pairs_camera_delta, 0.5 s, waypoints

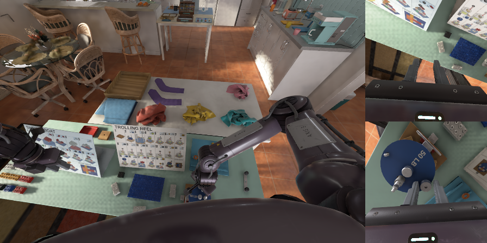R 90 326 655, 0 60 80, -64 -62 46, 31. L -491 187 524, 0 61 80, 98 -15 12, 31. Base. Camera 853, 0 -61 -79

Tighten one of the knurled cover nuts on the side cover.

R: position x=+1 y=+0 z=+0 rotation rx=+0.0 ry=-13.6 rz=-17.9 grip=-17 | L: position x=+0 y=+0 z=+0 | base forward=+0 left=+0 turn_left=+0.0
